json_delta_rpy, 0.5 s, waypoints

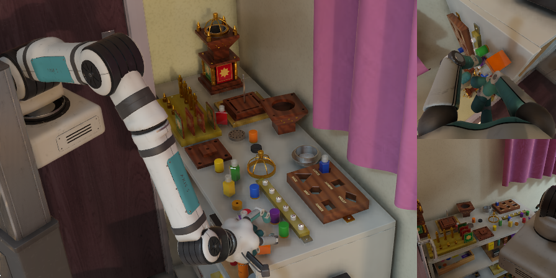R 268 -507 59, 84 9 -53, -26 93 -26, 31, tips 0 -27 147, -21 7 88, -10 -13 112, -15 21 147, -39 -13 146. Base. Camera -594 -1286 1115, 57 61 -55, 69 -72 -8

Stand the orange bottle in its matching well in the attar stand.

{"arm": {"position": {"x": -0.1, "y": -0.1, "z": 0.2}, "grip": 0.13, "thumb": {"thumb_x": 0.0, "thumb_y": 13.0, "thumb_z": -0.5}, "index": {"index_x": 1.2, "index_y": -0.6, "index_z": 5.7}, "middle": {"middle_x": -1.4, "middle_y": -3.0, "middle_z": -7.3}, "ring": {"ring_x": 4.0, "ring_y": -5.0, "ring_z": 0.0}, "little": {"little_x": 0.1, "little_y": 0.0, "little_z": -0.1}}}
